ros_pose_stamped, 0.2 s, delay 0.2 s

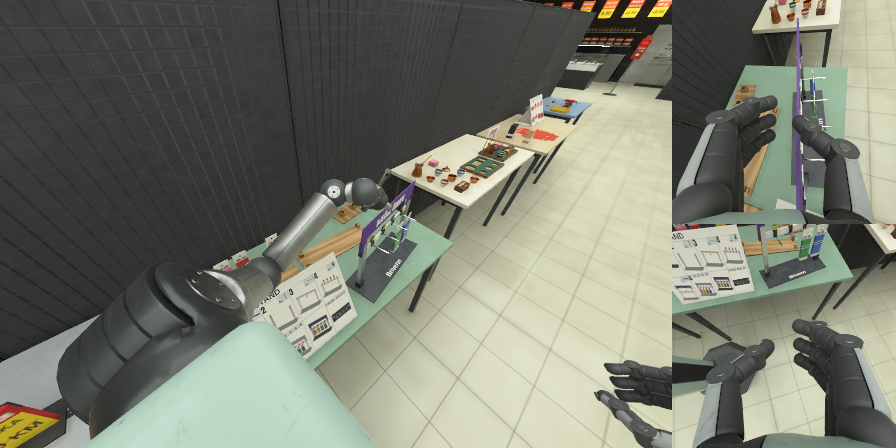R 472 -189 480, 31 65 -69, 94 -33 11, 21, tips 0 -20 145, 23 18 147, 0 18 146, -23 18 147. L 708 405 426, 77 23 -60, 8 -96 -27, 18, tips 0 19 145, 23 -16 146, 0 -17 147, -23 -17 147. Base. Head 44 41. Camera 116 58 891, 55 52 -66, 69 -72 0
right_pose: {position: {x: 0.4719, y: -0.1885, z: 0.4800}, orientation: {x: -0.738, y: -0.548, z: -0.347, w: 0.186}}
right_gripper: {position: 0.0212}
right_thumb: {thumb_x: 0.0000, thumb_y: -0.0204, thumb_z: 0.1449}
right_index: {index_x: 0.0230, index_y: 0.0184, index_z: 0.1469}
right_middle: {middle_x: 0.0000, middle_y: 0.0185, middle_z: 0.1464}
right_ring: {ring_x: -0.0230, ring_y: 0.0184, ring_z: 0.1466}
left_pose: {position: {x: 0.7080, y: 0.4049, z: 0.4258}, orientation: {x: -0.893, y: 0.022, z: -0.428, w: 0.138}}
left_gripper: {position: 0.0176}
left_thumb: {thumb_x: 0.0000, thumb_y: 0.0187, thumb_z: 0.1451}
left_index: {index_x: 0.0230, index_y: -0.0165, index_z: 0.1464}
left_middle: {middle_x: 0.0000, middle_y: -0.0166, middle_z: 0.1465}
left_ring: {ring_x: -0.0230, ring_y: -0.0165, ring_z: 0.1466}
base: {forward: 0.0000, left: 0.0000, turn_left: 0.000}
head: {pan: 0.762, tilt: 0.713}

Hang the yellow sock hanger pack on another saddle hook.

right_pose: {position: {x: 0.4717, y: -0.1881, z: 0.4800}, orientation: {x: -0.738, y: -0.548, z: -0.346, w: 0.185}}
right_gripper: {position: 0.0214}
right_thumb: {thumb_x: 0.0000, thumb_y: -0.0202, thumb_z: 0.1449}
right_index: {index_x: 0.0230, index_y: 0.0185, index_z: 0.1470}
right_middle: {middle_x: 0.0000, middle_y: 0.0191, middle_z: 0.1471}
right_ring: {ring_x: -0.0230, ring_y: 0.0186, ring_z: 0.1467}
left_pose: {position: {x: 0.6382, y: 0.4797, z: 0.4010}, orientation: {x: -0.896, y: 0.017, z: -0.427, w: 0.117}}
left_gripper: {position: 0.0181}
left_thumb: {thumb_x: 0.0000, thumb_y: 0.0186, thumb_z: 0.1452}
left_index: {index_x: 0.0230, index_y: -0.0159, index_z: 0.1465}
left_middle: {middle_x: 0.0000, middle_y: -0.0167, middle_z: 0.1465}
left_ring: {ring_x: -0.0230, ring_y: -0.0173, ring_z: 0.1462}
base: {forward: 0.0001, left: 0.0000, turn_left: 0.000}
